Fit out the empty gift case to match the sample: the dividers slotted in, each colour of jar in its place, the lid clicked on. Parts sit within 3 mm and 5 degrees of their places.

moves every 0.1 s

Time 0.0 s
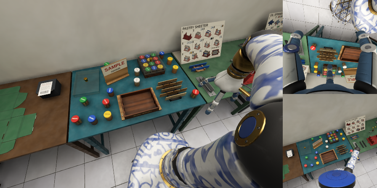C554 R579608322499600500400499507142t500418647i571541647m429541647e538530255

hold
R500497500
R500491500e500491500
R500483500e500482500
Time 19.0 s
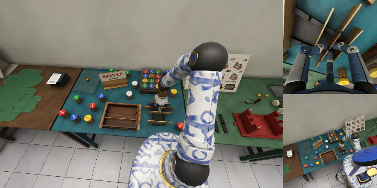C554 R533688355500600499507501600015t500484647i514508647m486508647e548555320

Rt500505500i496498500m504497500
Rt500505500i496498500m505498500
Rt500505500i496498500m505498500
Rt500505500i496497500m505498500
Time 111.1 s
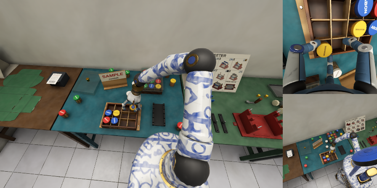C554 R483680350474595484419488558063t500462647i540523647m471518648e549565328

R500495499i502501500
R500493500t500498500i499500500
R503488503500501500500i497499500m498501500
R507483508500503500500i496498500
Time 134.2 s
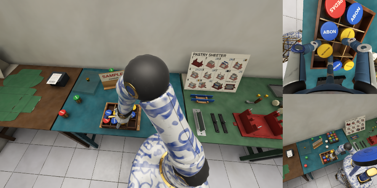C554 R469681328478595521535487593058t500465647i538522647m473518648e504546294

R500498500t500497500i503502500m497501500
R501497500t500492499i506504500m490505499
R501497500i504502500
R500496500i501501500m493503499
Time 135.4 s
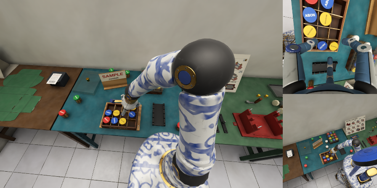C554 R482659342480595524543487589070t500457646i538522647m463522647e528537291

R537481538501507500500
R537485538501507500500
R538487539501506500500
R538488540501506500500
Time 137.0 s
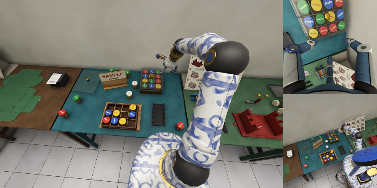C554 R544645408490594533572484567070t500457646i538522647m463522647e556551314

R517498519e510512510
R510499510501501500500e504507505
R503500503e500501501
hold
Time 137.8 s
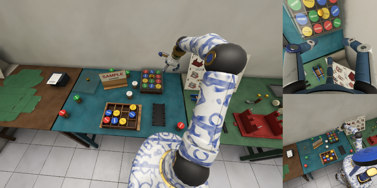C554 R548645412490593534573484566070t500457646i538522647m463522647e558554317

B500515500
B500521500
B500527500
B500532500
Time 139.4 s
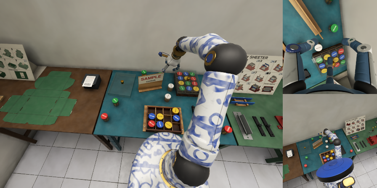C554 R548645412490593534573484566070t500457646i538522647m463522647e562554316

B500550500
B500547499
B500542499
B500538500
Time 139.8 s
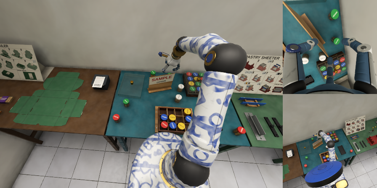C554 R548645412490593534573484566070t500457646i538522647m463522647e561554316

B500533500
B501528500
B501523500
B500517500
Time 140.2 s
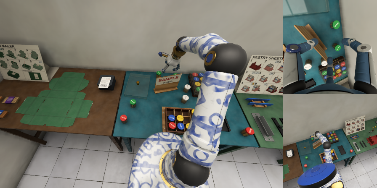C554 R548645412490593534573484566070t500457646i538522647m463522647e559554317

B500511500
hold
hold
hold
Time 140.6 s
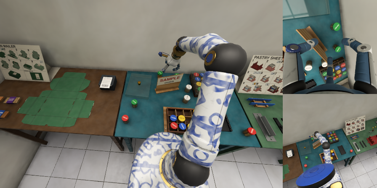C554 R548645412490593534573484566070t500457646i538522647m463522647e558554317

hold
hold
hold
R507496507500501500500
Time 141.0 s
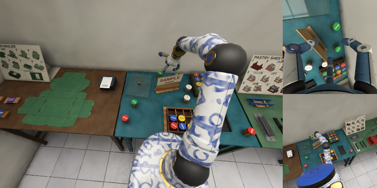C554 R548645413490593534574484566070t500457646i538522647m463522647e558554317

R514494514
R522500523500503500500
R528509528501504500500
R530516531501504500500
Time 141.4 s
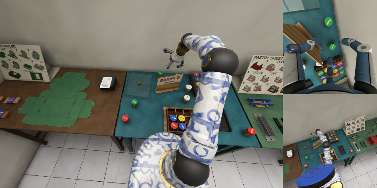C554 R558646423491593535576484563070t500457646i538522647m463522647e561562323

R530521530501504500500
R528527528501505499500
R525532526502505499500
R520534521502504500500
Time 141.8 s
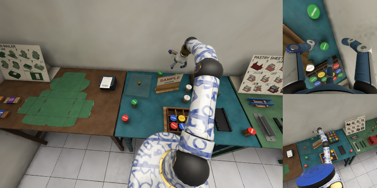C554 R570658435494593536580483557070t500457646i538522647m463522647e564579333

R515534515501504500500
R509531510501503499500
R505526507501502499500
R503520503501502500500
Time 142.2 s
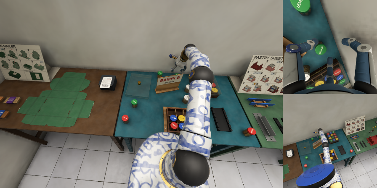C554 R573671439495593536582483554070t500457646i538522647m463522647e565593338

R501515501
R501507500
R500502500
hold
hold
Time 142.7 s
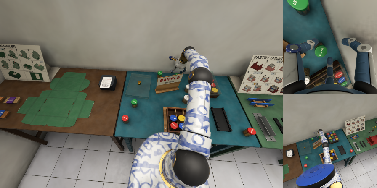C554 R574674440496593537583483553070t500457646i538522647m463522647e565595339

hold
R505506493500500499500
R508512488501500498500
R506515491
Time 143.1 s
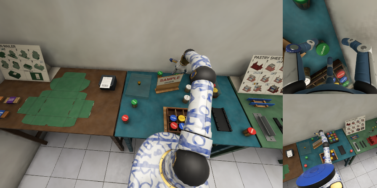C554 R576677437497592538583481553070t500457646i538522647m463522647e566592338

R502515497
R501513500
R500509500
R500505499
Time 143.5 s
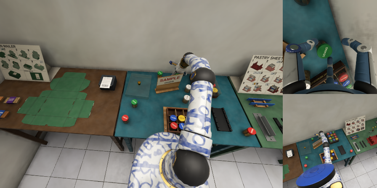C554 R576682436497593538583481553070t500457646i538522647m463522647e567595338

hold
R500500500
hold
Rt500510500m507496500
Rm506496500
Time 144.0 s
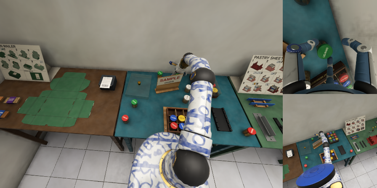C554 R576683436497592538583481553066t500461646i538522647m466520647e567595338

Rt500510500m506496500
Rm506496500
Rm506496500
Rm506496500
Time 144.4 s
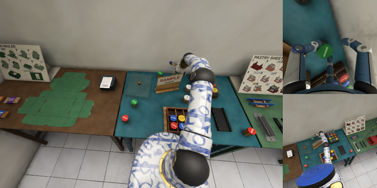C554 R576683436497592538583481553058t500467647i538522647m471517647e567595338

Rt500502500m506496499
Rt500503500m507494499
Rt500504500m507493498
Rt500506499m507492497
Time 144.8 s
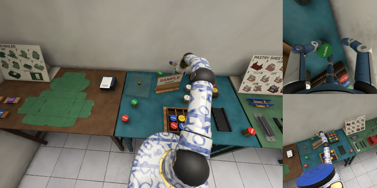C554 R576682436497592538583481553056t500466647i538522647m474516648e567595338

Rt500507499m507491497
hold
hold
R500489500
R500476500
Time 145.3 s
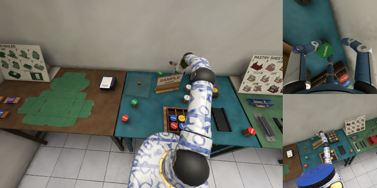C554 R576681436497593538583481553056t500467648i538522647m474516647e567594338

R500463500
R500454499
R501448499
R501446496
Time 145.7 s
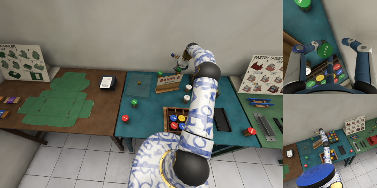C554 R576662436497592538583481553056t500467648i538522647m474516647e566584335

R499448488499498500500
R497452478499495500500e506462477
R494461466500494501500
R492471457500494501500
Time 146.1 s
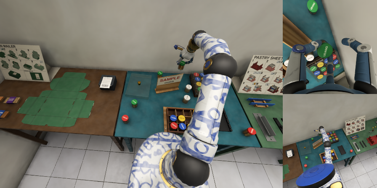C554 R575642427495592538580481557056t500467648i538522647m474516647e568567324

R489482451499494500500
R486492449499494500500
R485501447499494500500
R485507447499493501500
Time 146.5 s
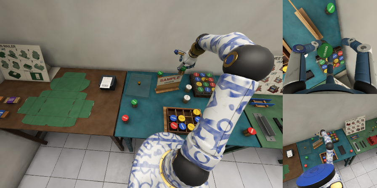C554 R570638405493592538574480564056t500467648i538522647m474516647e567549307

R485511448499493501500
R485514449499494501500
R484517450499494500500
R484520450499493500500
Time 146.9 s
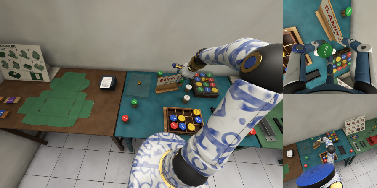C554 R563643383489592537568480570056t500467648i538522647m474516647e565540293

R485522452499493501500
R485523453499494501500
R486524456499494501500
R486524460499494500500
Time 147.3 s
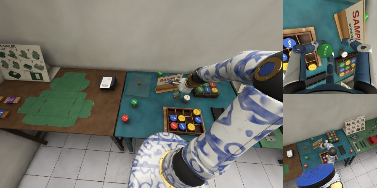C554 R557653362485592536562480576056t500467648i538522647m474516647e565537284

R488522467499495500500
R490519474499497501500
R493515482
R496511488500499500500
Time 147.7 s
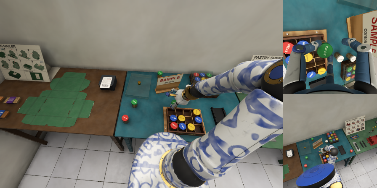C554 R553662350483592534558481579056t500467648i538522647m474516647e567537283

R498506494
R499503498
R500501500499500500500
hold
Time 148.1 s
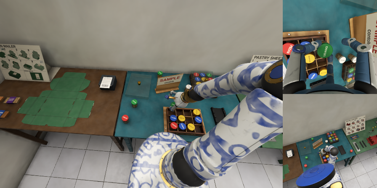C554 R552664349484593534557481580056t500467648i538522647m474516647e568538284

hold
R503502498499500503500
R506505496499500505500
R506514497
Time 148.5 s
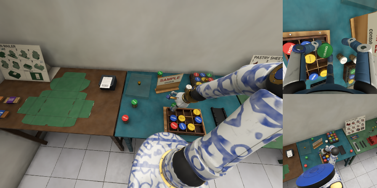C554 R553665348480592533558484580056t500467648i538522647m474516647e572539283

R501523499
R499528500
R500528500
R500522499
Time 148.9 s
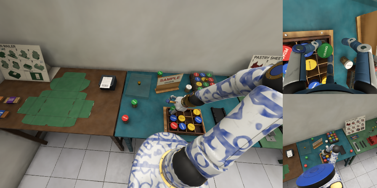C554 R554676348479592533558484580056t500467648i538522647m474516647e580546292

R500515499500500500500
R500508499
hold
hold
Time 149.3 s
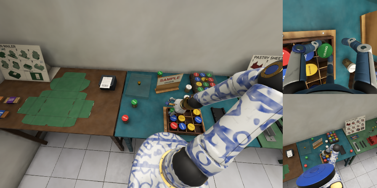C554 R554680348479592533558484580056t500467648i538522647m474516647e582549295

hold
hold
R500501502
R499501503
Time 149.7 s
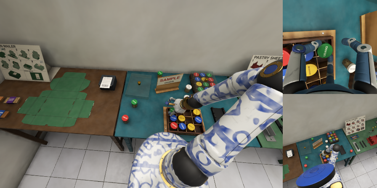C554 R554681348479592533558484580056t500467648i538522647m474516647e582550296

hold
R500500500
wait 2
Rt500501499m501498499
Rm500499500
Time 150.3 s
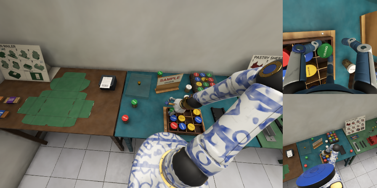C554 R554681348479592533558484580056t500466648i538522647m474516647e582550296

Rt500499500i501500500m499500500
Rt500499500i501501500m499500500
R500499500t500498500i502501500m499501500
R500498500t500498500i503502500m498501500
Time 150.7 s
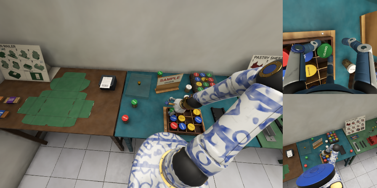C554 R554681348479592533558484580059t500464648i539522647m473517648e582550296

R500498500t500494500i506503500m494503500
R500497500t500492499i506503499m490505499
R500495500t500494499i503502500m492504499
R500493500i500500499
